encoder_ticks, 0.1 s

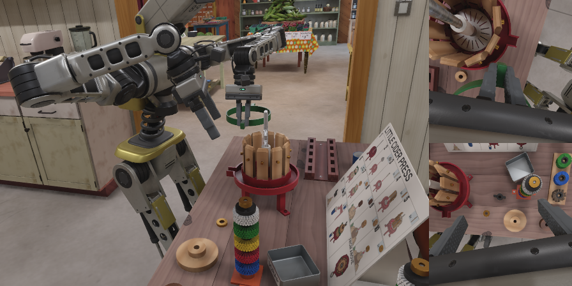R joints 143 72 -120 113 -73 79 10, 426 -296 1126, 37 20 -91, 48 -87 0, 110. L joints 102 30 -94 122 -83 72 16, 341 15 1004, 6 -25 -97, -97 -25 0, 13. Torso joints 409. Base. Camera 802 -896 1394, -49 77 -41, 86 51 -6
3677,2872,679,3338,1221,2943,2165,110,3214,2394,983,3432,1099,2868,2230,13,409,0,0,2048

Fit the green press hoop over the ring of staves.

3677,2873,679,3338,1221,2943,2164,110,3259,2321,1039,3321,1178,2924,2200,3,409,0,0,2048
